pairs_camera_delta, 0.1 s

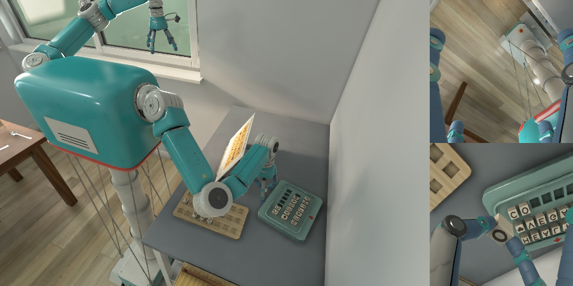R 203 176 917, 10 80 59, 95 10 -29, 19, tips 0 -17 123, 91 0 113, 0 16 124, -91 0 113. L -244 -444 1029, 1 76 65, 92 24 -30, 126, tips 0 73 123, 73 0 123, 0 -73 123, -73 0 123. Base. Camera 894, 0 -76 -65

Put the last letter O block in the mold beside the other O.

R: position x=+31 y=+30 z=+26 rotation rx=+0.2 ry=+6.4 rz=+4.1 grip=-15 thumb thumb_x=+0 thumb_y=+2 thumb_z=-1 index index_x=+4 index_y=+0 index_z=-3 middle middle_x=+0 middle_y=-3 middle_z=-1 ring ring_x=-3 ring_y=+0 ring_z=-3 | L: position x=+0 y=+0 z=+0 | base forward=+0 left=+0 turn_left=+0.0
